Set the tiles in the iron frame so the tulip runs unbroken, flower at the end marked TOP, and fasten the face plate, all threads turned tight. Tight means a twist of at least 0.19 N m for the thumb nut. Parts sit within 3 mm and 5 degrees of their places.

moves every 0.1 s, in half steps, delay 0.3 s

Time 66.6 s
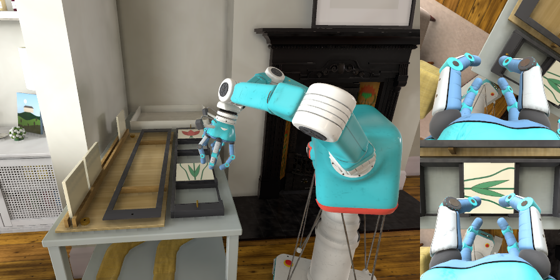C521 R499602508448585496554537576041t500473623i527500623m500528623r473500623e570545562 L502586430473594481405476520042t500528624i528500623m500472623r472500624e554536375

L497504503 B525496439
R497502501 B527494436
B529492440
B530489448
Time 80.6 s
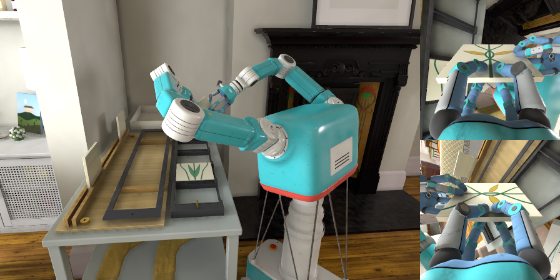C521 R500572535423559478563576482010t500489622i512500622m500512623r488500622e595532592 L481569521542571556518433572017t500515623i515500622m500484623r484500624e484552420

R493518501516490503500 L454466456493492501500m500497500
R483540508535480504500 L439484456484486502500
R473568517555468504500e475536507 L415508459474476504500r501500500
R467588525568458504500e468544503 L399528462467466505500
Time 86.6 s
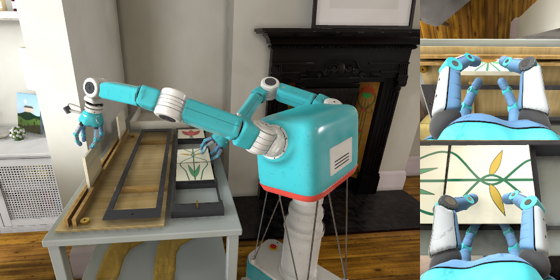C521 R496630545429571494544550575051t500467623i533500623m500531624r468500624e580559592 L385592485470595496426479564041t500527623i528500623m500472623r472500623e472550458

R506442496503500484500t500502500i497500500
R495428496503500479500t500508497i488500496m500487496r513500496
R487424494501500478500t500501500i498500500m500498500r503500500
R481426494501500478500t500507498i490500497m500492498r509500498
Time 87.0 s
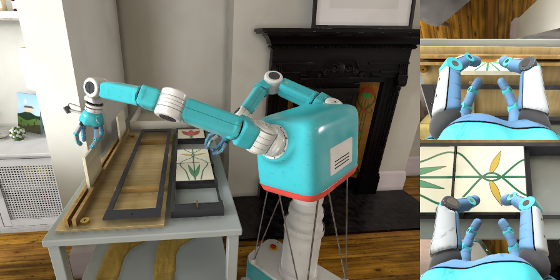C521 R501621546433574494546547575046t500471623i530500623m500530623r470500623e583552593 L385592485470595496426479564041t500527623i528500623m500472623r472500623e472550458

R482442492502500481500t500498501i504500501m500504502r496500502
R486462492501500487500i504500501
R492482494501500492500
hold
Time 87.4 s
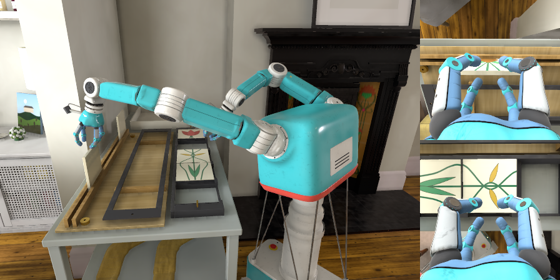C521 R498605546445583496553539576034t500476622i522500621m500523621r477500621e585542587 L385592485470595496426479564041t500527623i528500623m500472623r472500623e472550458

R502500496
hold
hold
L513506490501500503500
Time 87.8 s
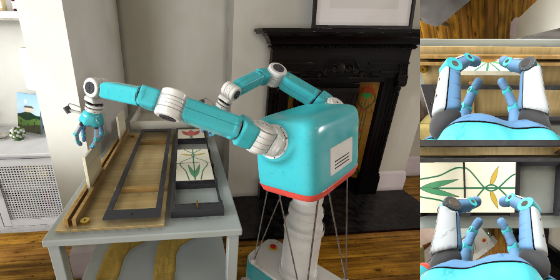C521 R496601545449586496554536576041t500473623i527500623m500527623r473500623e583542584 L385592485470595496426479564041t500527623i528500623m500472623r472500623e472550458

L518512488
L519520486500500504500
L516526489
L510530491
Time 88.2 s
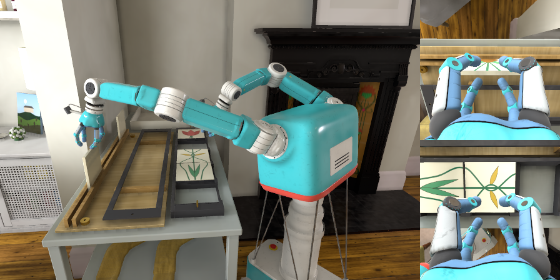C521 R496601545449586496554536576041t500473623i528500623m500527623r473500623e583541584 L386593485469595497426478564041t500527623i528500623m500472623r472500623e472550456

L506530492t500496500i497500500m500504500r504500500
L505526493t500495500i496500500r505500500
L505518493t500495500m500504500r505500500
L507510494t500495500i496500500m500505500r505500500
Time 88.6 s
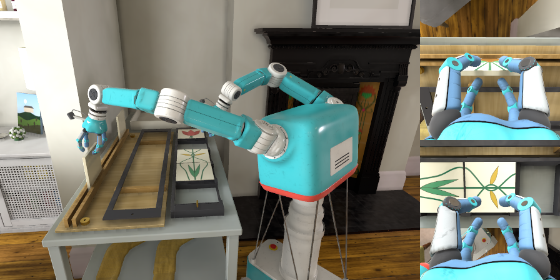C521 R496601545449586496554536576041t500473623i528500623m500527623r473500623e583541584 L387599484468595497427477564041t500527623i528500623m500473623r472500623e473550450

Lt500495500i496500500r505500500
Lt500495500i496500500m500505500r505500500
Lt500495500i496500500m500505500r505500500
Lt500495500i496500500m500505500r505500500
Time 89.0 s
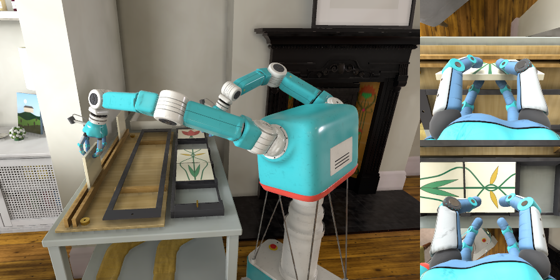C521 R496601545449586496554536576041t500473623i528500623m500527623r473500623e583541584 L387602484468595497427477564029t500521623i523500623m500478623r478500623e473551449

Lt500495500i496500500m500505500r505500500
Lt500499500i496500500m500505500r503500500
Li496500500m500500499r500500499
Lt500500499i496500500m500500499r500500499
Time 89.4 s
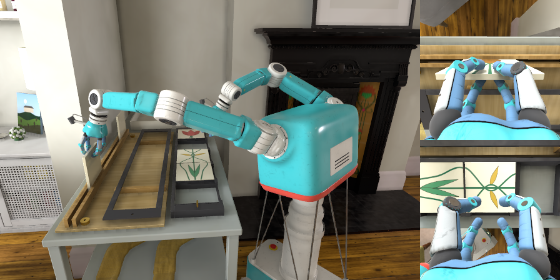C521 R496601545449586496554536576041t500473623i528500623m500527623r473500623e583541584 L387602484468595497427477564019t500515623i519500623m500483623r483500624e473551449

Lt500497499i499500500m500504499r504500499
Lt500492496i492500496m500512495r513500495
Lt500487493i485500491m500520490r520500490
Lt500484491i480500488m500523486r523500486
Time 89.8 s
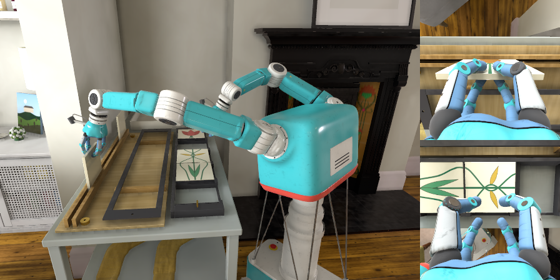C521 R496601545449586496554536576041t500473623i528500623m500527623r473500623e583541584 L387602484468595497427477564019t500515623i515500623m500483623r483500624e473551449

Li481500489m500523487
L505498493t500485492
L505490493
L504480495
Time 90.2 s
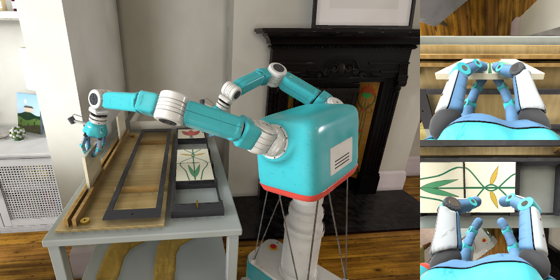C521 R496601545449586496554536576041t500473623i528500623m500527623r473500623e583541584 L387602484468595497427478564015t500514623i514500622m500485623r484500623e473551449

L506466496
L506458496
L509456495
L515456496
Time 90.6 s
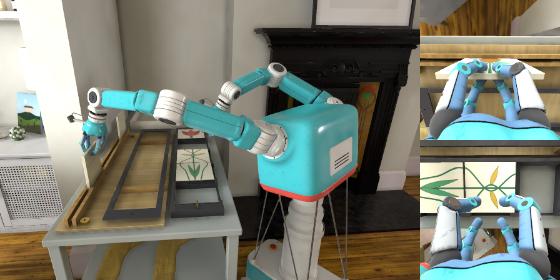C521 R496601545449586496554536576041t500473623i528500623m500527623r473500623e583541584 L387600484469595497426478564015t500513623i514500622m500485623r485500623e473550449

L532462497
L554470497e506490496
L572476499e509492480
L582484501
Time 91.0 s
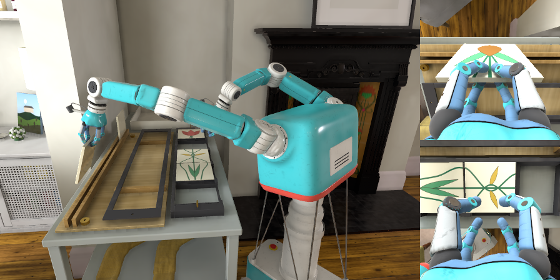C521 R496601545449586496554536576041t500473623i528500623m500527623r473500623e584541584 L388591484468595497427477564011t500512622i512500621m500487623r487500623e474548450

L574488502m499520487r520500488
L556490501
L531496498500500500500
hold
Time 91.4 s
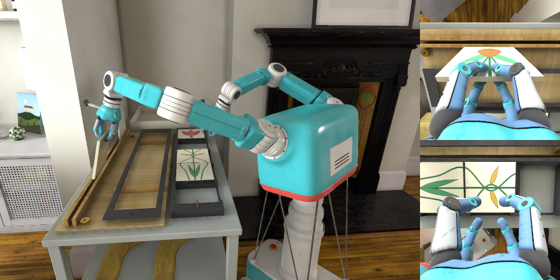C521 R496601545449586496554536576041t500473623i528500623m500527623r473500623e583542584 L403586485467594497427477564012t500512623i513500622m500487623r487500623e478546437

hold
L504498495
R502500496502498501500 L508496497503498499500t500484490i479500486m499524483r524500484
R504494502508486506500 L520494513509486495500t500475481i468500473m499535469r535500470
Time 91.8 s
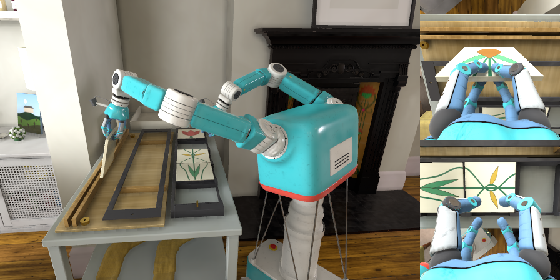C521 R496601545449586496554536576041t500473623i528500623m500527623r473500623e583542584 L408586486467594497427477564012t500512623i513500622m500487623r487500623e480547432

R504486506517472512500 L535492535518472488500t500471477i464500467m499539462r539500463
R507480514527458518500 L556488562528456482500i464500467
R508474517537446525500 L570484579535442474500m499539461
R509470519546440529500e529500548 L579482589539432467500t500473478m499539461r539500462
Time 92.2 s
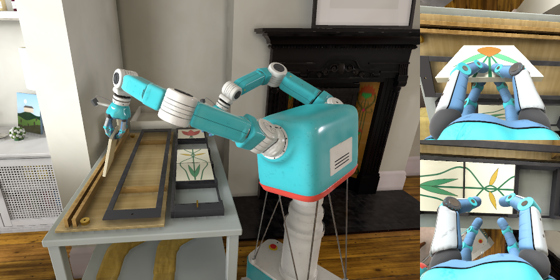C521 R496600546447585496548534581041t500473623i528500623m500527623r473500623e584541585 L411585489470595499422476557011t500511622i512500621m500487623r487500622e480546432

R508468521550438531500e532500547 L581482594537428461500
R509466519554440530500 L581484594532428457500
R508468521558442532500 L580486596529428454500e491478581
R506468520561446531500 L580484596523428451500e494476585
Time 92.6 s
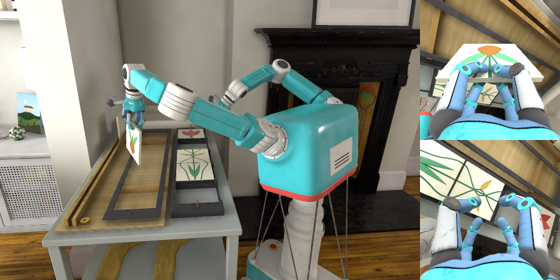C521 R497594551433574495505512599041t500473623i528500623m500527623r473500623e590538591 L426582508488598515402486512010t500511621i512500621m500487623r487500622e480543437

R508470521563448532500 L581482594519430447500e494482585
R508470521566452533500 L580482592515434445500e494488585
R506470520567456532500 L572486584512440447500t500474479m499540460e493492582
R501474518565462531500 L558488567508452456500
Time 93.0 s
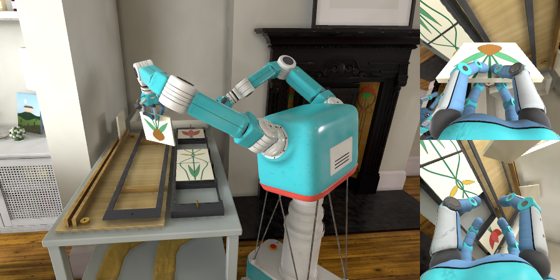C521 R498586556420559493467465588041t500473623i528500623m500527623r473500623e598533597 L443579531509594533411522460010t500511621i512500621m500487623r487500622e479539445

R492480514558468528500 L542490544506466466500
R479494508546478520500 L522494520504482482500
R467502501531486514500 L505498502502494495500i464499467m499539461r539499463
R463508495516492507500 Li464499467m499539461r539499463
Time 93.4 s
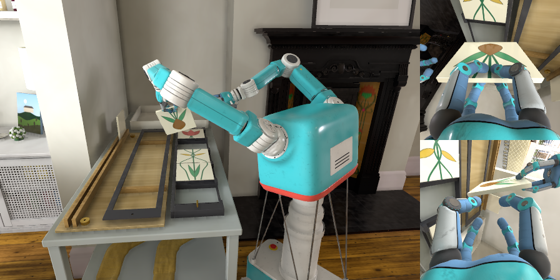C521 R498579561410542491458422547041t500473623i528500623m500527623r473500623e604531601 L458576549525585547447552433010t500511621i512500621m500487623r487500622e479537453

R467510496 Lt500474480i464499467m499539460r539499463
R481508494
hold
hold
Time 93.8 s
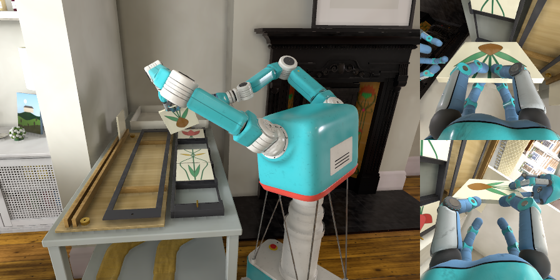C521 R491579563407536490462411526041t500473623i528500623m500527623r473500623e601534601 L460576551527583549453556431010t500510621i512500621m500487623r487500622e479537454

hold
Li464499466m499540459r539499462
Li464499466m499540459r539499462
R500502496 L501498492i464499467m499539460r539499463
